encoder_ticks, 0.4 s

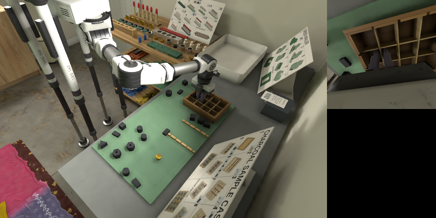R joints 30 92 -97 96 -89 83 -15, 750 164 833, 0 0 -100, 99 -16 0, 13. Torso joints 611. Base. Camera 995 -563 1526, -38 58 -72, 82 56 2
2385,3095,944,3135,1038,2991,1879,13,611,0,0,2048

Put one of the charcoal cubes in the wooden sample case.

2389,3119,969,3139,1064,3013,1874,36,611,0,0,2048
